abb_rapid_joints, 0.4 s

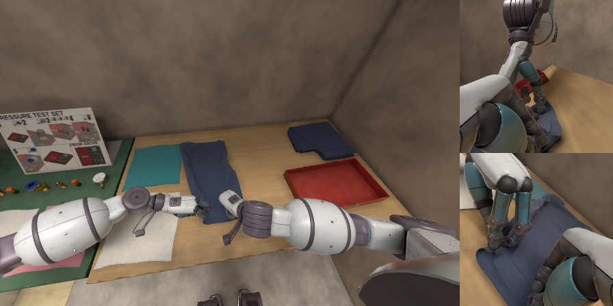R joints 39 46 -71 138 3 -76 58, 393 -32 25, 3 1 -100, 91 40 4, 0, tips 23 48 153, 24 72 155, 9 54 91. L joints 46 63 -70 119 120 -30 -83, 394 80 28, 1 -47 -88, 0 88 -47, 0, tips 17 -56 152, 29 -59 154, 6 -64 155. Torso joints 525. Base. Camera 157 -9 696, 64 -7 -77, -12 -99 0
T_ROB_R: MoveAbsJ [39.0,45.9,-71.1,137.5,3.4,-75.8,57.6], vmax, fine, tool0;
T_ROB_R: g_MoveTo 0.0;
T_ROB_R: Set_thumb [22.7,48.0,152.7];
T_ROB_R: Set_index [24.1,71.8,154.7];
T_ROB_R: Set_middle [8.9,54.3,91.0];
T_ROB_L: MoveAbsJ [45.6,62.8,-70.5,118.8,120.1,-30.5,-83.3], vmax, fine, tool0;
T_ROB_L: g_MoveTo 0.0;
T_ROB_L: Set_thumb [17.1,-55.8,151.5];
T_ROB_L: Set_index [29.5,-59.5,153.9];
T_ROB_L: Set_middle [6.2,-63.6,154.9];
Set_torso [525.5];
Set_base [0.0,0.0,0.0];

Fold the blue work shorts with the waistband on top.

T_ROB_R: MoveAbsJ [39.1,46.7,-71.1,137.5,4.1,-74.5,56.9], vmax, fine, tool0;
T_ROB_R: Set_thumb [21.1,45.9,153.2];
T_ROB_R: Set_index [23.7,71.7,154.6];
T_ROB_R: Set_middle [8.9,54.3,90.4];
T_ROB_L: MoveAbsJ [45.6,62.8,-70.5,118.8,120.1,-30.5,-83.2], vmax, fine, tool0;
T_ROB_L: Set_thumb [24.4,-81.7,139.6];
T_ROB_L: Set_index [28.6,-39.9,145.0];
T_ROB_L: Set_middle [7.0,-53.3,149.6];
Set_base [0.1,0.0,0.0];
